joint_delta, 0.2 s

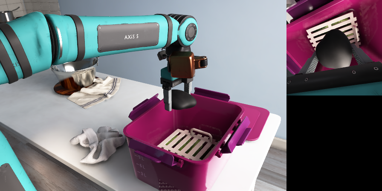R joints 57 -13 111 0 83 87, 312 -382 240, 1 1 -100, 59 -81 0, 86. Camera -358 -194 606, 89 -10 -44, -14 -99 -6

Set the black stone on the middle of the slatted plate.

R537498505495497464490
